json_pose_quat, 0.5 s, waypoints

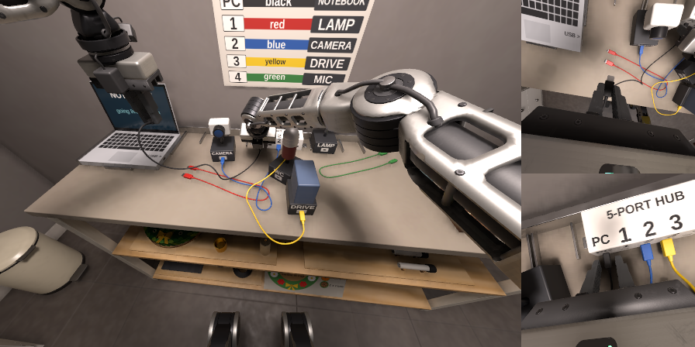R 645 1 32, 50 -5 -86, -10 -99 0, 26. L 486 249 229, 12 -1 -99, -12 -99 0, 15. Base. Head 0 46. Camera 120 0 422, 70 0 -72, 0 -100 0
{"right": {"position": [0.645, 0.001, 0.032], "rotation": [0.015, 0.964, -0.050, 0.261], "gripper": 0.026}, "left": {"position": [0.486, 0.249, 0.229], "rotation": [0.003, 0.996, -0.061, 0.061], "gripper": 0.015}, "base": [0.000, 0.000, 0.000], "head": [0.001, 0.801]}

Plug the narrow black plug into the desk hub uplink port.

{"right": {"position": [0.647, 0.000, 0.081], "rotation": [0.016, 0.966, -0.054, 0.251]}, "left": {"position": [0.528, 0.254, 0.215], "rotation": [-0.028, 0.960, 0.261, 0.099], "gripper": 0.000}, "head": [-0.002, 0.799]}
